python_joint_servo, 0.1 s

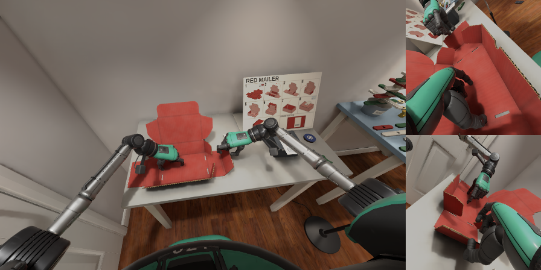R joints 26 40 -32 78 104 -70 -86, 446 -168 59, 2 35 -94, 6 94 35, 23, tips 16 23 104, 16 77 108, 6 44 75, -10 40 66, -21 39 60. L joints 25 23 -34 83 63 -71 -62, 443 75 16, 2 0 -100, -10 99 0, 48, tips 16 -4 123, 15 -90 124, 6 -43 74, -10 -40 66, -22 -39 60. Torso joints 332. Base. Head -8 46. Camera 94 -13 607, 66 -10 -75, -14 -99 0
right.servo_j([0.449, 0.700, -0.564, 1.353, 1.811, -1.219, -1.504])
right.gripper.move(0.023)
right.move_thumb(0.016, 0.023, 0.104)
right.move_index(0.016, 0.077, 0.108)
right.move_middle(0.006, 0.044, 0.075)
right.move_ring(-0.010, 0.040, 0.066)
right.move_little(-0.021, 0.039, 0.060)
left.servo_j([0.438, 0.408, -0.598, 1.457, 1.097, -1.232, -1.077])
left.gripper.move(0.048)
left.move_thumb(0.016, -0.004, 0.123)
left.move_index(0.015, -0.090, 0.124)
left.move_middle(0.006, -0.043, 0.074)
left.move_ring(-0.010, -0.040, 0.066)
left.move_little(-0.022, -0.039, 0.060)
torso.move(0.332)
base.move(0.000, 0.000, 0.000)
head.move(-0.140, 0.802)

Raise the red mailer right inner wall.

right.servo_j([0.438, 0.655, -0.547, 1.335, 1.856, -1.224, -1.532])
right.gripper.move(0.022)
right.move_thumb(0.016, 0.023, 0.103)
right.move_index(0.016, 0.078, 0.108)
right.move_ring(-0.010, 0.039, 0.066)
right.move_little(-0.021, 0.038, 0.060)
left.servo_j([0.436, 0.396, -0.608, 1.417, 1.091, -1.217, -1.097])
left.gripper.move(0.032)
left.move_thumb(0.015, -0.014, 0.123)
left.move_index(0.015, -0.087, 0.125)
left.move_ring(-0.010, -0.040, 0.067)
left.move_little(-0.021, -0.039, 0.060)
torso.move(0.331)
base.move(0.000, 0.000, 0.001)
